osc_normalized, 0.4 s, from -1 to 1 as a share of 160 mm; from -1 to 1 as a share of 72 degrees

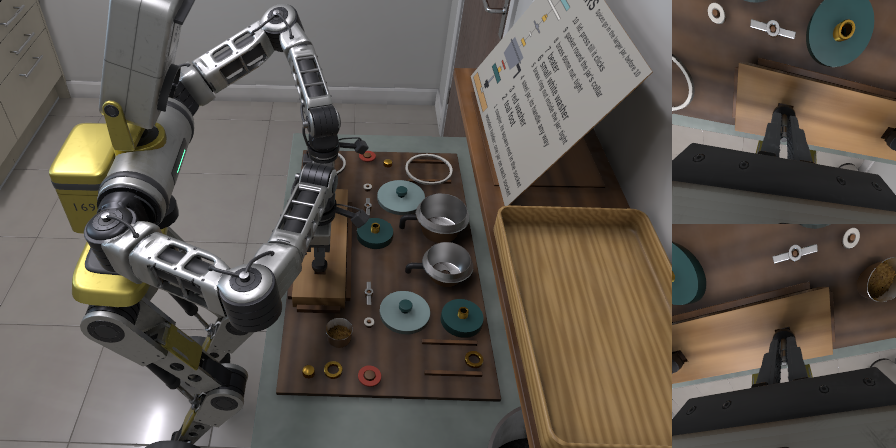R 396 -93 938, 0 0 -100, 0 -100 0, 10. L 396 98 937, 0 0 -100, 0 -100 0, 10. Base. Camera 453 -953 1880, -2 71 -70, 100 3 1

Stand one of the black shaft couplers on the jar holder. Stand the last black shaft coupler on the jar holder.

[0.004, -0.001, -0.073, 0.000, 0.000, 0.000, 1.00, -0.001, 0.000, -0.069, 0.000, 0.000, 0.000, 0.99, 0.000, 0.000, 0.000]
